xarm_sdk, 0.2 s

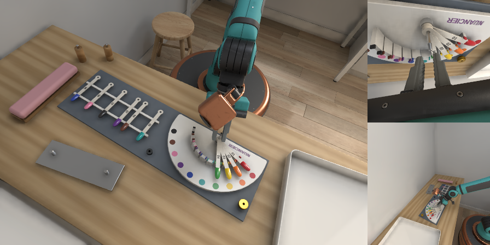R 607 -21 81, 57 3 -82, -5 100 0, 16. Camera 959 -97 653, -55 -5 -84, -20 98 7
arm.set_servo_cartesian([607.0, -21.3, 80.7, 179.8, 34.7, -177.1])
arm.set_gripper_position(125)

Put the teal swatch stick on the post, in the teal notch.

arm.set_servo_cartesian([581.0, -70.1, 103.7, 179.8, 34.7, -183.1])
